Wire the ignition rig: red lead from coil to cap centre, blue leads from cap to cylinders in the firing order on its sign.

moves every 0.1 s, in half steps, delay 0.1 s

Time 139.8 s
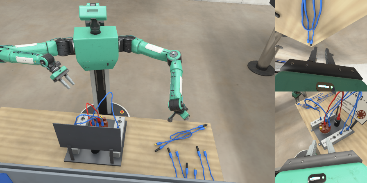C541 R404727518567567468457500410034e280701567 L598777502555579528454500589028e572705576

L599546512514512469500
R500498502 L589554511511510473500
L575552509509508477500
L558542507506506483500
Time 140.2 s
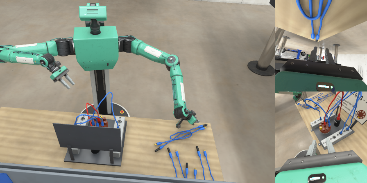C541 R404726518567567468457500410034e280702567 L618787504571563530461500592028e570712573

L536528504503506488500
hold
L502500502
L500498502500500498500
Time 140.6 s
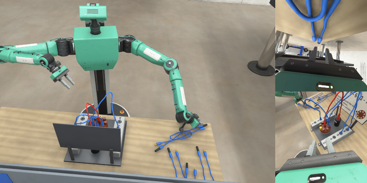C541 R404726518567567468457500410034e280702567 L624792504576558530464500593028e568717570

hold
hold
hold
L490502497500500500489
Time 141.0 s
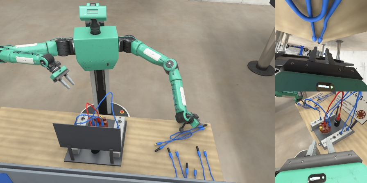C541 R404726518567567468457500410034e280702567 L624792504577557530464500593028e568718570

L481508492500502500500
L470516484500504500500
L468522482500506498500
L478526485
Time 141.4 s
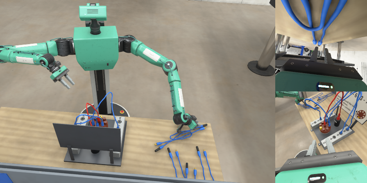C541 R404726518567567468457500410034e280702567 L620795502577557529465500594017e566719568

L493528493
L500524500
L504516502500500502519
L502506502
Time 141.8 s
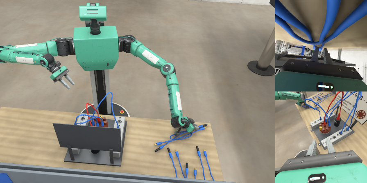C541 R404726518567567468457500410034e280702567 L619800500578556528466500594018e563723566

hold
hold
L500498504500500498491
L507496505
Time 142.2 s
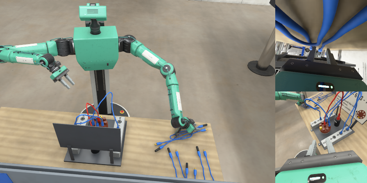C541 R403726518567567468457500410034e280702567 L619801500578557528466500594028e563724566

L515496508500500500497
L527496513
L532498516
L529500514
